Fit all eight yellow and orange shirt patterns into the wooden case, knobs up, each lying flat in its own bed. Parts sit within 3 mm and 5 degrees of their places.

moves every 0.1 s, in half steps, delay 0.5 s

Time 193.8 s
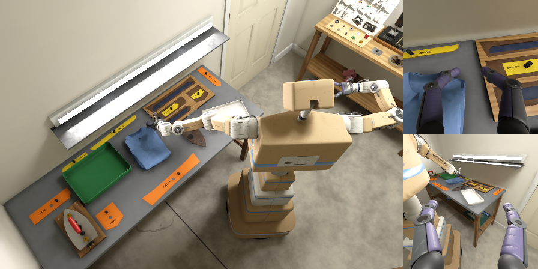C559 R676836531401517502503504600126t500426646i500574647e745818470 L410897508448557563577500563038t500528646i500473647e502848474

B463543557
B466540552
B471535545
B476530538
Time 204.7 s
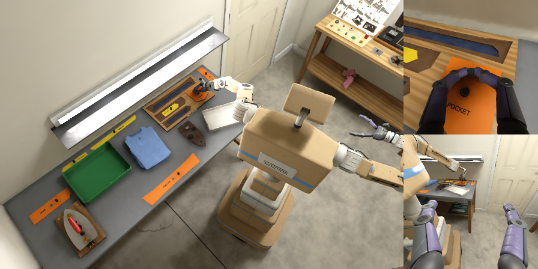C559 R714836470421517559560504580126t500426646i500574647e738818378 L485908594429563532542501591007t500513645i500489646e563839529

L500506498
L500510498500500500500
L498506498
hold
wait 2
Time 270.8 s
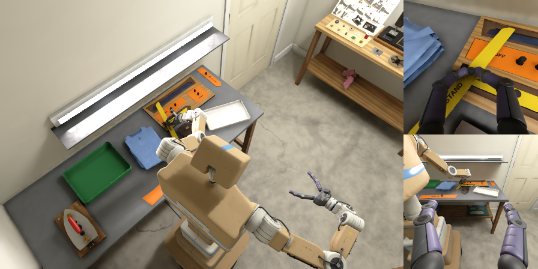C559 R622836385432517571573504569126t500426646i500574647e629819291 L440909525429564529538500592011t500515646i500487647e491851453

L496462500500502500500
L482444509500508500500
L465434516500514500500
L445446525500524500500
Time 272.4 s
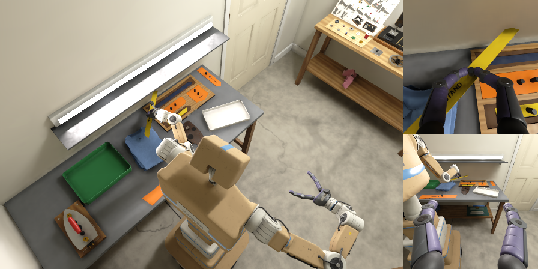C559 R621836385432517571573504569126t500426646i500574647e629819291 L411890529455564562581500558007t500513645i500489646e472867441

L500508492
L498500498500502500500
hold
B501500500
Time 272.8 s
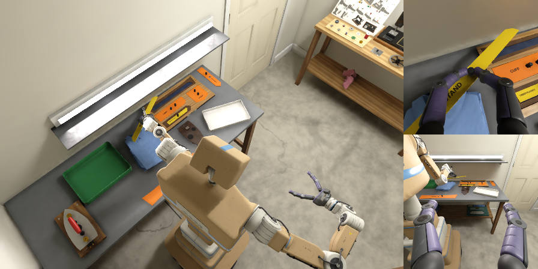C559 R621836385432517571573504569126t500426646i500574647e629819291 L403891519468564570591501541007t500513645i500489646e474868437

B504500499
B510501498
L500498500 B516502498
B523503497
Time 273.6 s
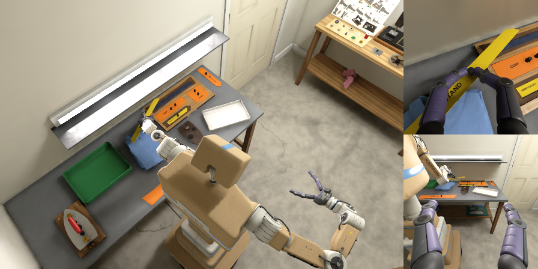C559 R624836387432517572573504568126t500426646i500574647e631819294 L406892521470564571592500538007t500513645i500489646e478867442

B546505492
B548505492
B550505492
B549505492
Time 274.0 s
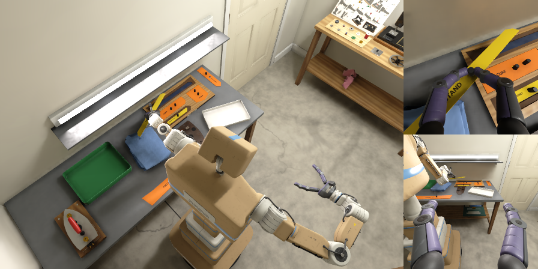C559 R632836398433517573574504567126t500426646i500574647e638819304 L417892535471564572593500537007t500513645i500489646e487867454

B548506492
B547505492
B542504493
B539504494
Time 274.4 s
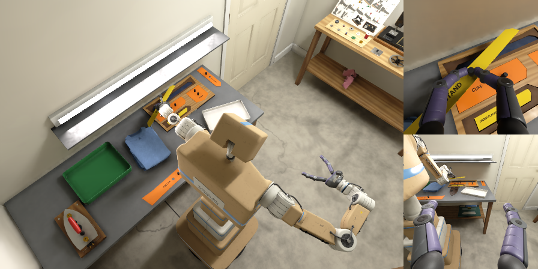C559 R645836412435517574576504565126t500426646i500574647e649819317 L433892554473564572594500535007t500513645i500489646e501867471

B534504495
B528504495
B523503496
B516502497
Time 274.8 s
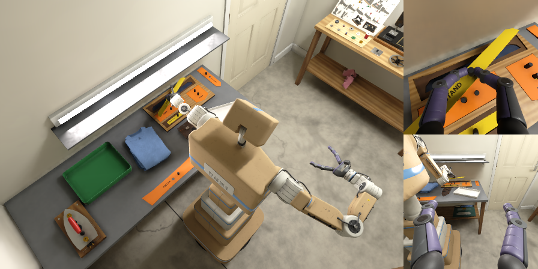C559 R658836425437517576577504563126t500426646i500574647e659819330 L449892572475564573595501532007t500513645i500489646e515867488

B509501499
hold
hold
hold
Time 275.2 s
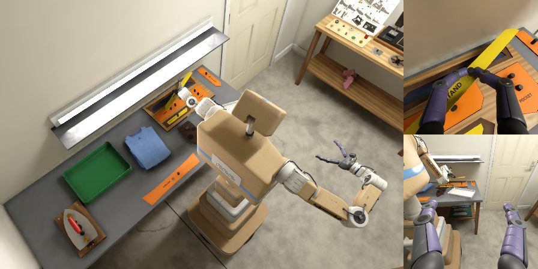C559 R666836434438517577578504562126t500426646i500574647e666819339 L459892584476564573595500531007t500513645i500489646e524867499

hold
hold
hold
hold
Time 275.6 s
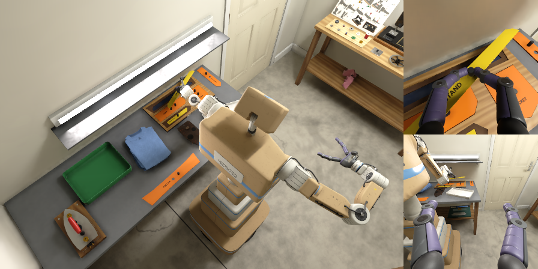C559 R667836435438517577578504562126t500426646i500574647e667819340 L461892585476564573595500531007t500513645i500489646e526867501

L468520498500510502500
L440542497500520502500
L436548497500528500500
L444542497500534500500
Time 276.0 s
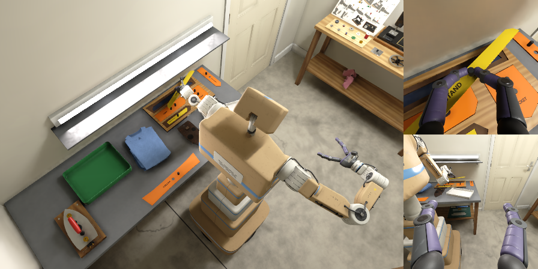C559 R667836435438517577578504562126t500426646i500574647e667819341 L461892585476564573595500531007t500513645i500489646e526867500

L454532496500536500500
L462522498500534500500
L476510499500522500500
hold
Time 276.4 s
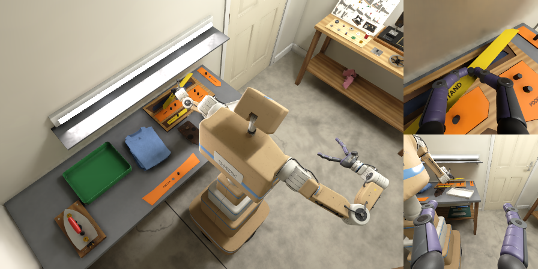C559 R667836435438517577578504562126t500426646i500574647e667819340 L452899585485563576598502519007t500513645i500489646e517864510

hold
hold
hold
hold
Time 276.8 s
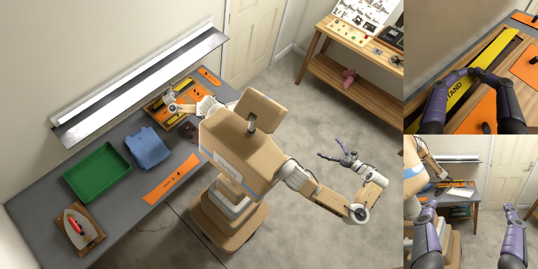C559 R667836435438517577578504562126t500426646i500574647e667819340 L444905585502563578600502496007t500513645i500489646e498862515

L500496496
hold
hold
hold
L498510498
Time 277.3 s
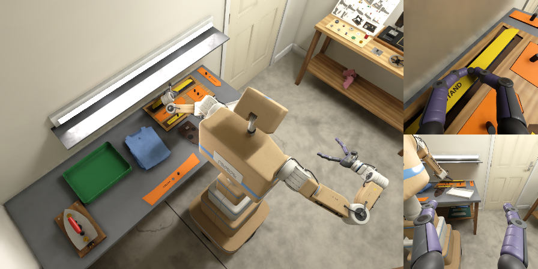C559 R667836435438517577578504562126t500426646i500574647e667819341 L444905585502563577600502496007t500513645i500489646e498862515

L498522498
L498526496
L498522498
L498518498
L498514498
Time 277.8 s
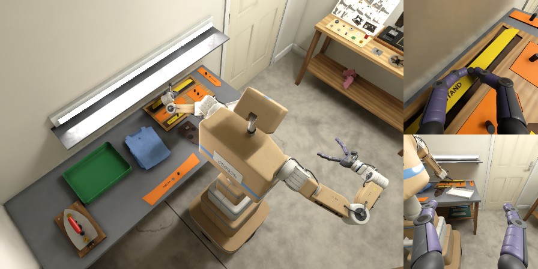C559 R667836435438517577578504562126t500426646i500574647e667819341 L444905585502563577600502496007t500513645i500489646e498862514

hold
hold
hold
L500500498t500485493i500526486
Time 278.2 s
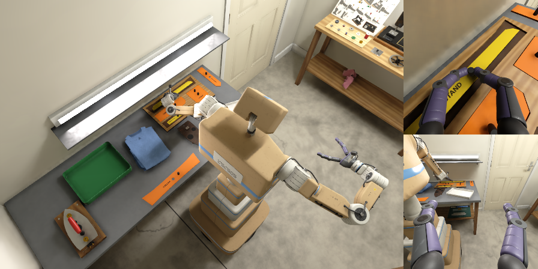C559 R667836435438517577578504562126t500426646i500574647e667819341 L444910585502563577600502496007t500513645i500489646e497864512

Lt500495498i500509496
Lt500501500i500499500
L500498500t500503500i500497500
Lt500505500i500496500
L500494500t500515501i500485500
L504482504t500512501
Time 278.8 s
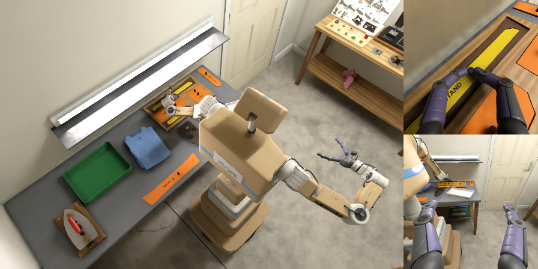C559 R667836435438517577578504562126t500426646i500574647e667819341 L444912585502563577600502496009t500514645i500488646e497864511

L513470511500502500500t500508500i500490500
L535464530t500501500
L554466547502502500500
L569474559
L573480563502502498500
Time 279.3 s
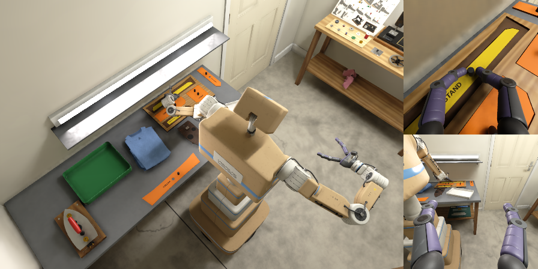C559 R667836435438517577578504562126t500426646i500574647e667819341 L444911585502563577600502496027t500523646i500479647e498864512

L575484564t500501500
L573488563502502500500
L573488563502502500500
L577490564502504500500
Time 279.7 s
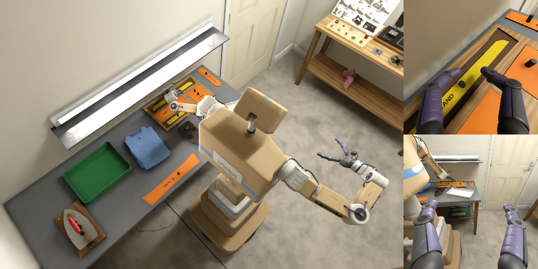C559 R667836435438517577578504562126t500426646i500574647e667819341 L453905593503563578600502495037t500527646i500473646e506863514

L577490564
L573490563
L573490563502502498500
L573492563
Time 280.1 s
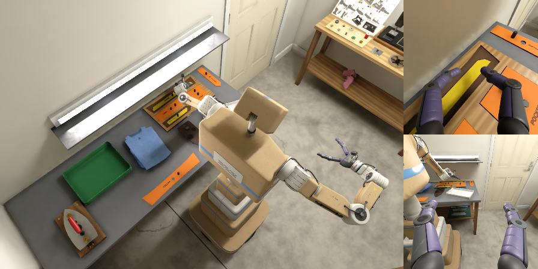C559 R667836435438517577578504562126t500426646i500574647e667819340 L470902607505563578600501493038t500528646i500473646e513863514

L573494563502502500500
L569496561500502500500
L558502549
L542508534502502500500
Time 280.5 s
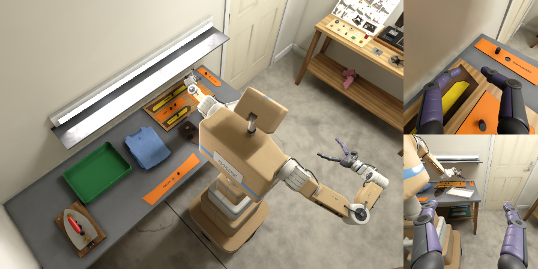C559 R667836435438517577578504562126t500426646i500574647e667819340 L486900621506562578600501492038t500528646i500473646e516860517

L521504517
hold
L498496498500500498500
hold
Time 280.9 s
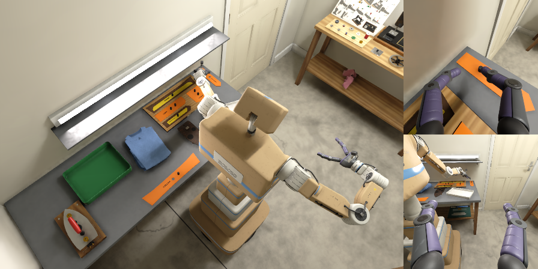C559 R667836435438517577578504562126t500426646i500574647e667819340 L502900635508562578599500490038t500528646i500473646e517853525

L500500498t500496500i500505500
L500520498
L500542498t500496500
L500546498t500496500i500505500
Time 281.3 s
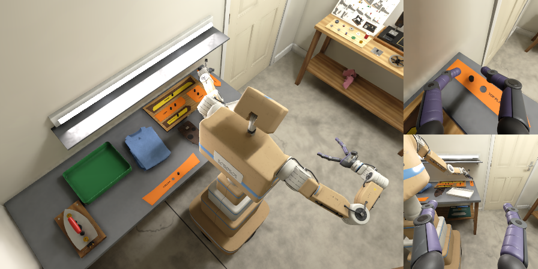C559 R667836435438517577578504562126t500426646i500574647e667819340 L506901638508561579599501489038t500528646i500473646e517852527

L498538498t500496500i500505500
L498528498t500496500
L500518498t500496500i500505500
Lt500496500i500505500
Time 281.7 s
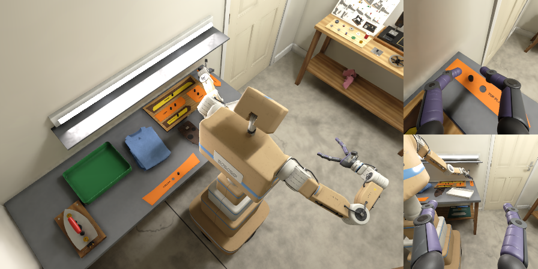C559 R667836435438517577578504562126t500426646i500574647e667819340 L506905638508561578599500489031t500525646i500477646e515851528

Lt500496500
L498496496t500496500i500505500
Lt500496500i500505500
Lt500496500i500505500
